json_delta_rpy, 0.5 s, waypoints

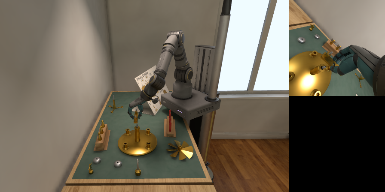R 494 129 964, 1 -1 -100, 86 -52 2, 15, tips 12 25 104, 19 52 105, 5 52 105. Base. Camera 831 808 1414, -46 -79 -40, -86 50 -1

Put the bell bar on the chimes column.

{"arm": {"position": {"x": 0.3, "y": 10.2, "z": -16.6}, "rotation": {"roll": 0.4, "pitch": -0.2, "yaw": 3.8}, "grip": 0.01, "thumb": {"thumb_x": 0.9, "thumb_y": 14.8, "thumb_z": -4.9}, "index": {"index_x": -0.2, "index_y": -7.2, "index_z": -2.6}, "middle": {"middle_x": -0.4, "middle_y": -7.6, "middle_z": -3.3}}, "base": {"forward": 0.4, "left": -0.3, "turn_left": 0.1}}
